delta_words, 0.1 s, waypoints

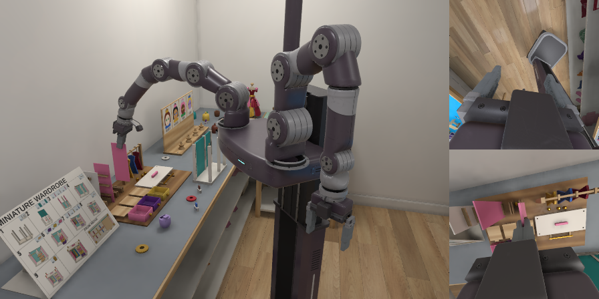R -498 612 1552, -28 96 8, 27 0 96, 3. L 273 578 789, 0 100 0, -69 0 72, 94. Base. Camera 867, 0 38 93, 100 1 0

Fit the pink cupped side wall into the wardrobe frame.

R right 42 up 23 away 12 tipaway 0 close 3 L right 0 tipaway 0 B500501500
